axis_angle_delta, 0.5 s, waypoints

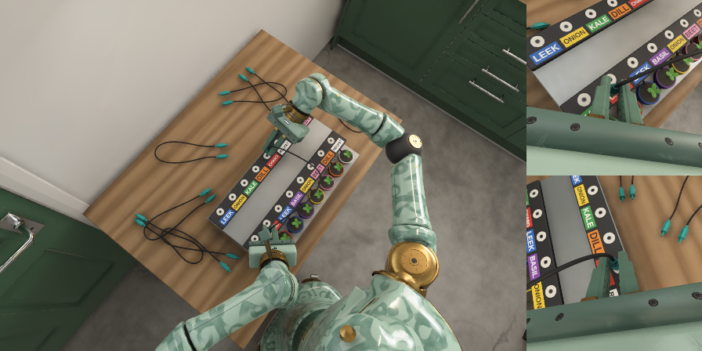R 555 -330 127, 11 69 -72, 99 -16 0, 12. L 415 -138 133, 44 -56 -71, -77 -63 2, 12. Base. Camera 373 21 1030, 15 -29 -95, -80 -59 5

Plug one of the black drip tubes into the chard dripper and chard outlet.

right position: 0.1 0.6 -0.4; rotation: 0.97 -0.26 0.05 0.4; gripper: 0.0
left position: 1.8 -2.1 -0.6; rotation: -0.66 -0.75 0.00 0.3; gripper: 0.0
base: 0.0 0.0 0.0
